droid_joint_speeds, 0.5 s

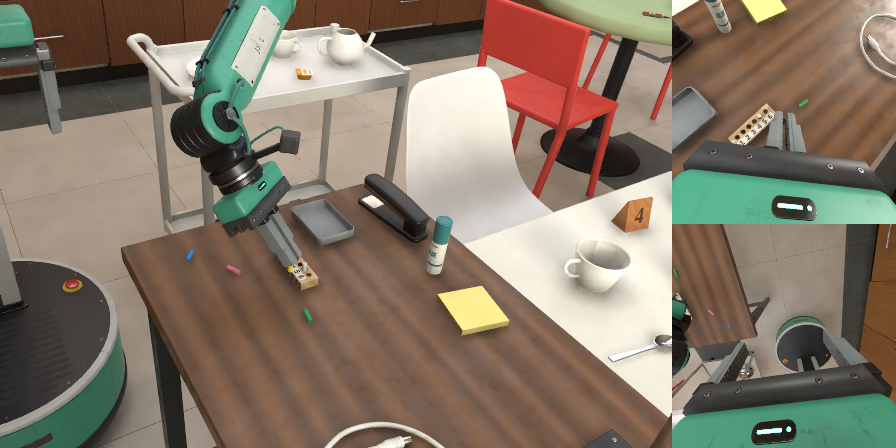R joints 112 2 -96 77 -67 90 -106, 568 104 1058, 0 0 -100, 0 -100 0, 110. L joints 104 56 -123 104 53 -68 -82, 661 418 848, 47 36 -81, 60 -80 -1, 5. Torso joints 553. Camera 1239 84 1386, -66 47 -58, 52 85 8

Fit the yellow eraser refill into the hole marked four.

[-0.01, 0.00, 0.00, 0.00, 0.00, 0.00, 0.00, 0.00, -0.07, 0.28, 0.02, 0.12, -0.15, 0.18, -0.25, 1.00, 0.003]
